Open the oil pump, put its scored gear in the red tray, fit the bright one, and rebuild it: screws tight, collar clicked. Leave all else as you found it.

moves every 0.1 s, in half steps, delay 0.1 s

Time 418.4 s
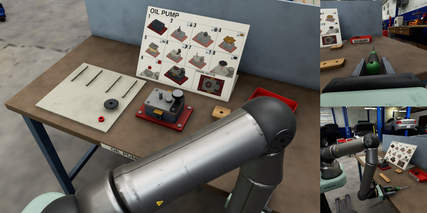C545 R572678353560512579580499440048e542585329

R501502502469500525500
R500500504465500527500
R501502502463500525500
R500502500465500525500
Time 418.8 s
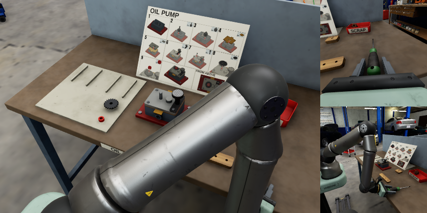C545 R572678354555541573580500440048e534568330

R500502500472500522500
R502500499479500517500
R502500499483500511500
R500500500488500507500
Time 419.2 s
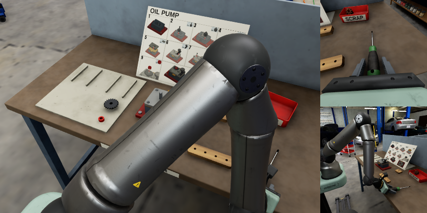C545 R572679353547563562580500440048e524555333

R501502502493500505500
R503500501497500503460
R500500500499500503460
R498500501498500501467
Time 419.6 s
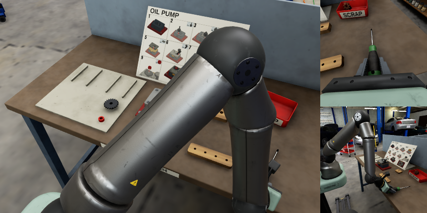C545 R572679354545566560580500440033e522554333

hold
hold
hold
R503494503500504500500
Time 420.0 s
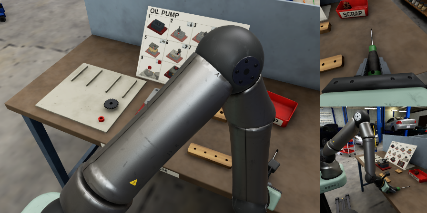C545 R572679354545567559580500440033e522553333

R506488509500508500500
R513488521500518500500
R520492529502530499500
R523494536502536499500
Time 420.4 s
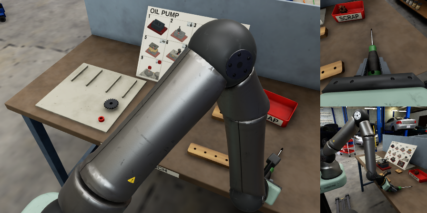C545 R574677357551567554573500432033e519552335

R522496534500536500500
R520500529500530500500e457512564
R515504522500526500500e433532602
R513502521499522498500e409552624
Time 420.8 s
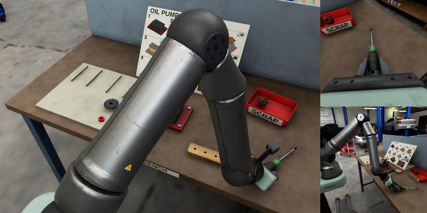C545 R579677363562567541554501416033e512552346

R516500524499522498500e398568622
R516500524499524498500e401572604
R514502520499522498500e422562574
R510504513499516498500e449546546
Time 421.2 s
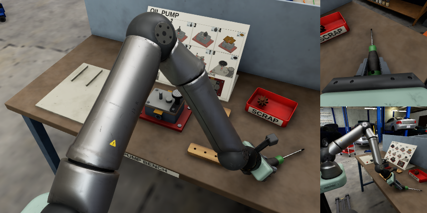C545 R582677368568567529539500408033e492565370

R506506509499508498500e472532526
R501506504e486520514
R502506499
R502502499500502500515
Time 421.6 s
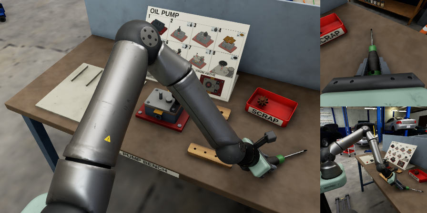C545 R583679370570567525534500406033e485572377

hold
hold
hold
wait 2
R500490500
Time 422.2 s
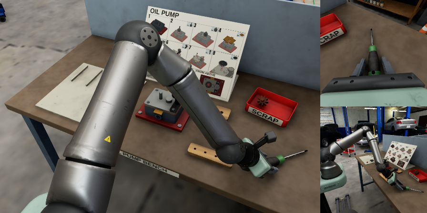C545 R583679370570567525533500406048e485573377

R500476500e487486499
R498450501500498500500e471476497
R493428505500496500500e461458488
R482412514494488500500e461428466
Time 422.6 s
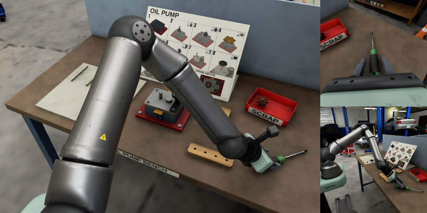C545 R583671370570567525534500406048e482569376

R470408523487478501500e462408448
R457416534483466500500
R446432543481458501528
R441448547479456502500
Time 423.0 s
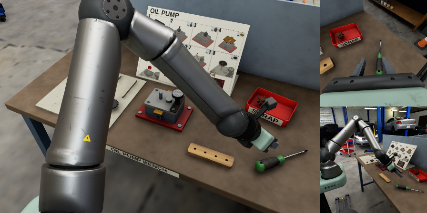C545 R575652376564570532553491415048e473551367

R441460547478456500500
R441470547479456502500
R440476545479456502500
R441480542479456502500
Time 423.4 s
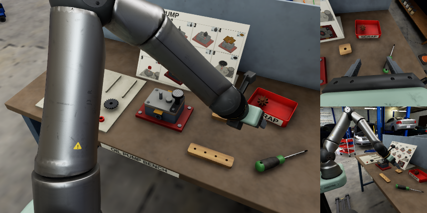C545 R562644386551576539577479440076e468537353

R440484545479456502500e494474464
R440488543479456502500e483488485
R440492543477454502500e474498499
R439494541477454501500e469506510
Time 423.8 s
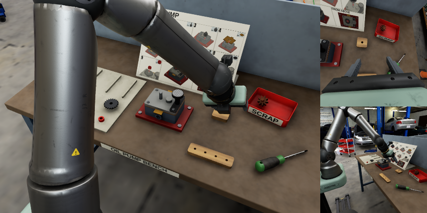C545 R549640396536583542592473473076e466531345

R441496541478456500500e467508515
R440496539479456502500
R440496539477456502500
R441496541477456502500
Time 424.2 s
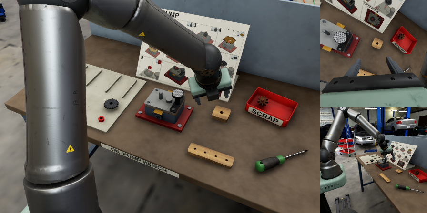C545 R536639405522590537596472510076e459533347

R441494541479454502500
R442494538479454502500
R440496539478456500500
R439496541478456500500
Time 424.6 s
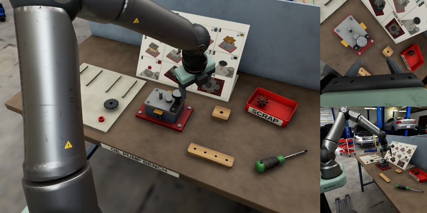C545 R523638414510596527586478546076e454536351

R438494539479456502500
R432494540479456502500
R421496540479456502500e471524524
R412494539481460501500
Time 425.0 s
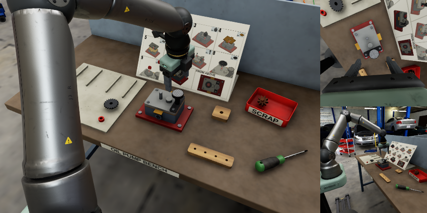C545 R508637423503599513565489575076e450539356

R403494538483464500500
R397496532487474501500
R393500527492482501500
R394502520
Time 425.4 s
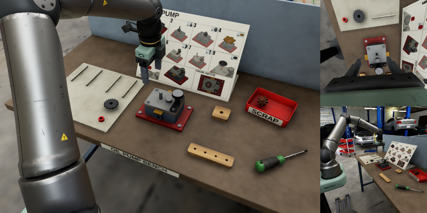C545 R486636431501600502545498589076e442543359

R393508517498498501500
R396522513
R400536514
R415556512e454530509
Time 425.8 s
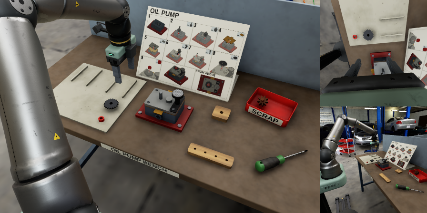C545 R463639434501600500543500590076e432545357

R429576511
R449590507
R469592504
R486576501
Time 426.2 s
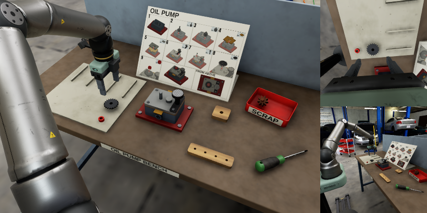C545 R449656437501600500543500590076e424553361

R494556500
R500536500
R500524500
R500516500
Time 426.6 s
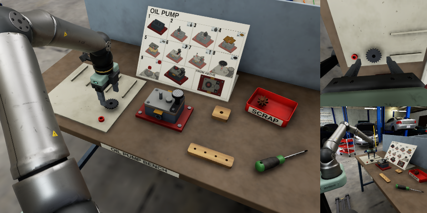C545 R448667437500600500543500590076e422559365

R500510500
hold
hold
R500500500
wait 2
R500508500
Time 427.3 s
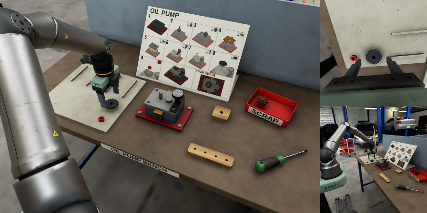C545 R448669437500600500543500590076e423560366

R501518502
R501524502
R500526500
R499524498
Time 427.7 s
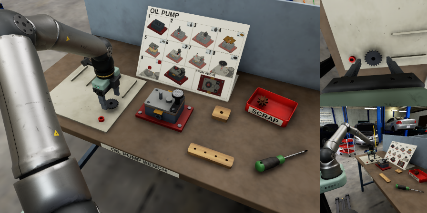C545 R448673437500600500543500590076e423562367

R500518500
R500510500
R500506500
R500504500
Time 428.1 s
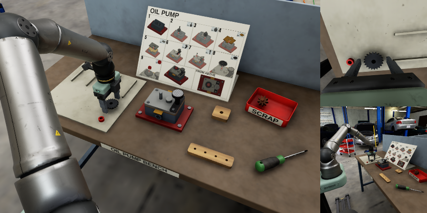C545 R448677437500600500543500590076e423564369

hold
hold
R500500500500500500460
R500500500500500500460
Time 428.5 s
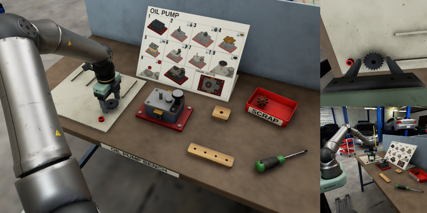C545 R448677437500600500543500590076e423564369

R500500500500500500460
R500500500500500500490
R500500500500500500490
R500500500500500500490
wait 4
R500494500
R500486500
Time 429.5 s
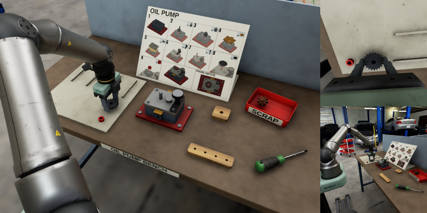C545 R448677437500600500543500590055e423564369

R500476500
R500464500e496484489
R506438500e499472481
R512418497e507460474
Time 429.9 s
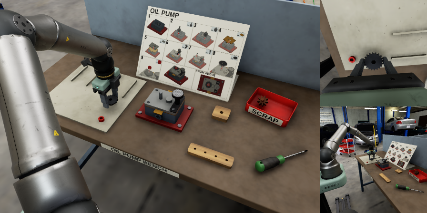C545 R448671437500600500543500590055e422562367

R529412497e518458474
R545416495e526460479
R564430494e533466487
R581444492e539474495
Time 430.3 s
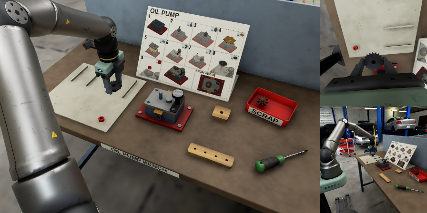C545 R456652436500600500543500590055e426552361

R589462491e544484502
R593474489e546490508
R597486490e546496512
R597496490
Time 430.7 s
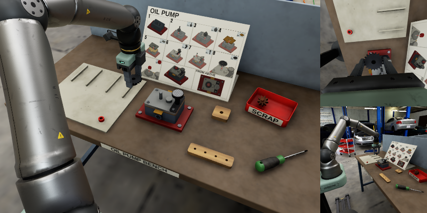C545 R476644434500600500543500590055e435548361

R591506490
R578512491
R554520494
R529524497500500500500
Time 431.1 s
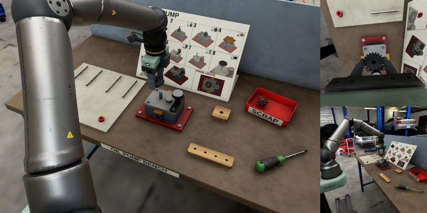C545 R494646431500600500543500590055e445549365

R513522499
R502518499
R499512498
R500508500
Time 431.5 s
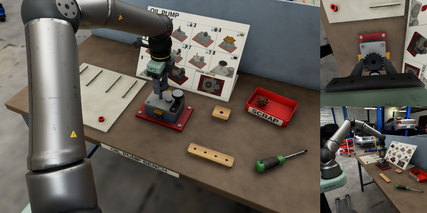C545 R496651431500600500543500590055e447551367

hold
hold
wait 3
R500500500
R500504500
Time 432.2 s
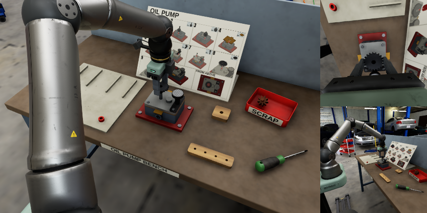C545 R497652431500600500543500590055e447551367

R500508500
R500510500
R500510500
R500510500
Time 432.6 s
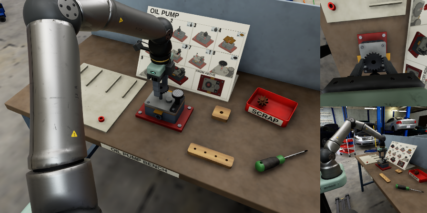C545 R497654431500600500543500590055e448552368

R500510500
R500510500
R500510500
R500510500
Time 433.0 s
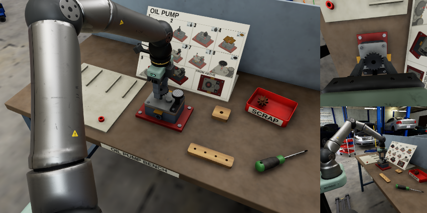C545 R497656431500600500543500590055e448553369

R500512500
R500512500
R500510500
R500510500
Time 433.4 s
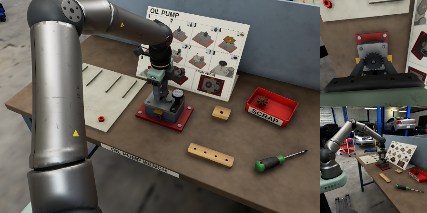C545 R497658431500600500543500590055e448554370

R500510500
R500510500
R500510500
hold
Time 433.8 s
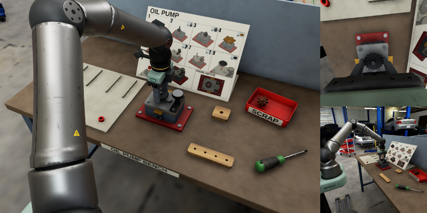C545 R497661431500600500543500590055e448555370

hold
R500504500500500500514
hold
hold
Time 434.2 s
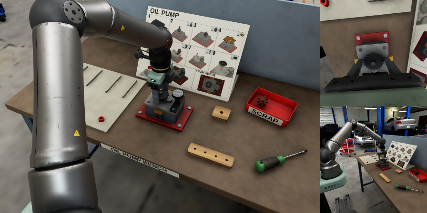C545 R497661431500600500543500590069e448556371

hold
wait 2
R500492500
R500484500
R500476500
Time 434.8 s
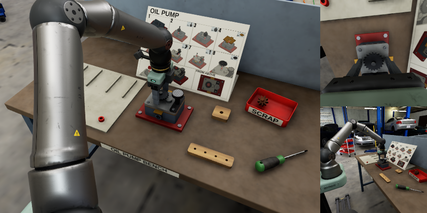C545 R497661431500600500543500590069e448555370

R494468500
R467464494e472480479
R437464486
R415474482
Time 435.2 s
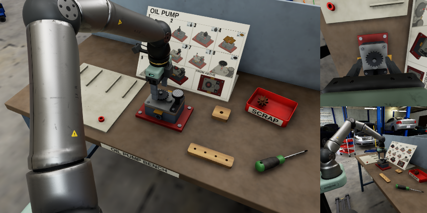C545 R494654431500600500543500590069e446552367

R408488480498500501469
R404500480
R401504479500500500500
R403508478
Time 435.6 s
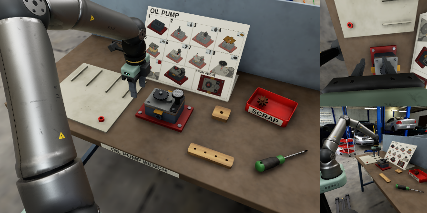C545 R474651427500600500543500590038e435546359

R406514479
R408528480
R411538481
R428550486
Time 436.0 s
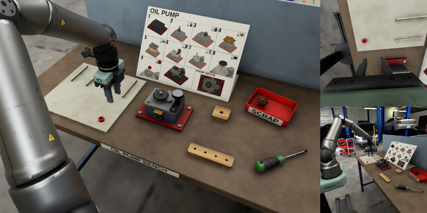C545 R453655422500600500543500590038e425545353

R451558489e467526509
R472552494
R486540497
R497528499
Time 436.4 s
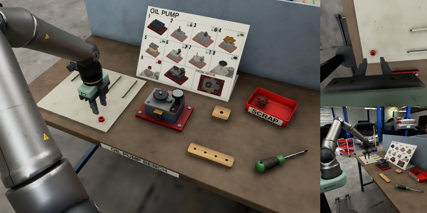C545 R441666420500600500543500590038e418549354

R500518500
R500512500
R500508500
R500504500
